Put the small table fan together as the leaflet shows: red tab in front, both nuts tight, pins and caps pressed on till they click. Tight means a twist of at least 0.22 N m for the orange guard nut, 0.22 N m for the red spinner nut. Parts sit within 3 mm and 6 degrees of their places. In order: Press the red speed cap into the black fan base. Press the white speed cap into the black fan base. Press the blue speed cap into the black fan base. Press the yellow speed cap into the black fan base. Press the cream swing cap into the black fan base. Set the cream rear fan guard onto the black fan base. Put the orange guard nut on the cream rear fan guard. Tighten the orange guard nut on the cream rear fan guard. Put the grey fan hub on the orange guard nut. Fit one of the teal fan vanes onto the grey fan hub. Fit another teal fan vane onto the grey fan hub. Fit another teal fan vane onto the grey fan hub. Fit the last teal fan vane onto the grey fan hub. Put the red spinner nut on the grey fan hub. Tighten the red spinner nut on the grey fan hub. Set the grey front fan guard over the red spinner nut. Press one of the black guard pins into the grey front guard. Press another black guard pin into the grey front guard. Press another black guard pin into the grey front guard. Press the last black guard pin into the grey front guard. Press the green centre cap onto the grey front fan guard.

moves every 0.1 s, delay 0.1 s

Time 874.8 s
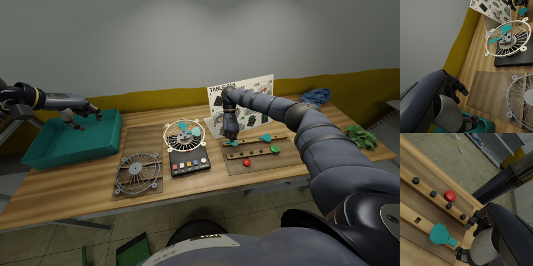C551 R538642363495600499517500401022t515521624i515573625m507543574r490541566l479539560e576574327 L400588336493600505442500418026t515481624i515424625m506456574r490460566l479461560e361557243

hold
R498512501498501497500t500505500i500495500
R496524502497502496500
R497528501497502497500i500495500
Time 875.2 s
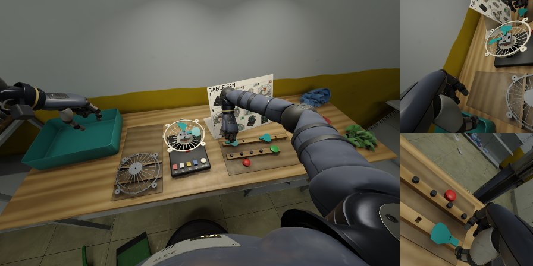C551 R537647363498600497516497401018t515524624i515570625m507543574r490541566l479539560e571577328 L400588336493600505442500418026t515481624i515424625m506456574r490460566l479461560e360557244

R499523500t500504499i500496499
R500513500t501512497i502488497m500500498r500500498l500500498
Rt500503499i500496499m499500500r500499500l500499500
R501500500t501510498i502490498m500500498r500500498l500500498
